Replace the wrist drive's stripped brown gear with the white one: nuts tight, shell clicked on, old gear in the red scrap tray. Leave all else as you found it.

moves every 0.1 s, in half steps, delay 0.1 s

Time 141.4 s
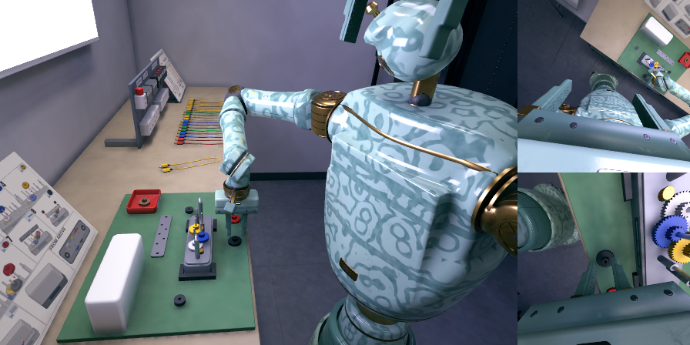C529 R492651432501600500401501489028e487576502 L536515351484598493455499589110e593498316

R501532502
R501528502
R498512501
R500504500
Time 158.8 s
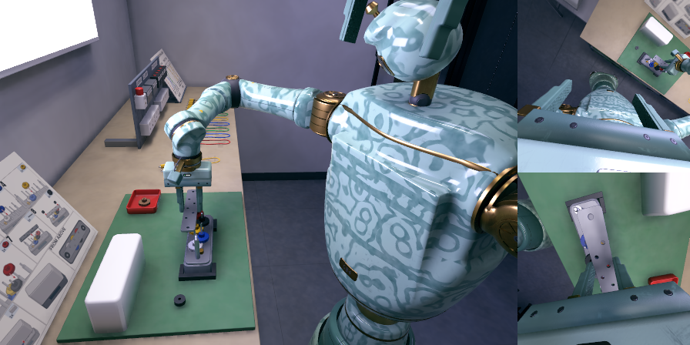C529 R462629428501600500401501489033e483568496 L536515351484598493455499589110e593498316

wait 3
R504500499
R507500496
R509500495
R511498495
R511498495
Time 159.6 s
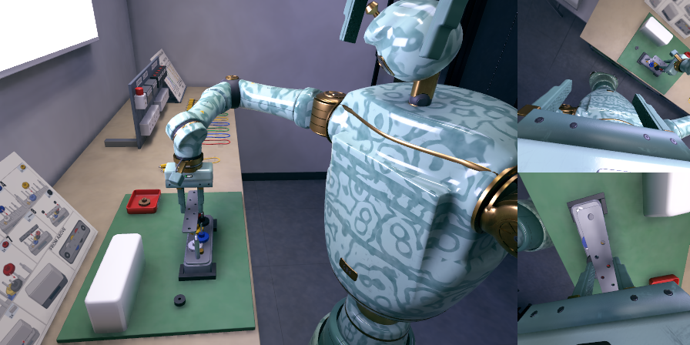C529 R463629427501600500401501489033e483568496 L536515351484598493455499589110e593498316

R511500495
R511500495
R511500495
R511500493
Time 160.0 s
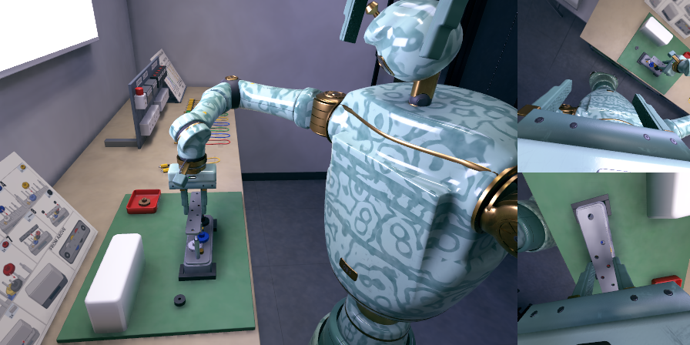C529 R465629426501600500401501489033e483568496 L536515351484598493455499589110e593498316

R511500493
R507502496
R502506499
R500510500
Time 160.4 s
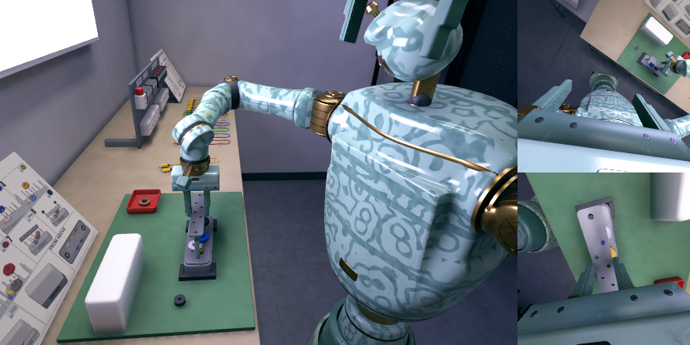C529 R467630425501600500401501489033e482568495 L536515350484598493455499589110e593498316

R500510500
R500510500e500498500
R502510501e500498500
R502508501e501502502
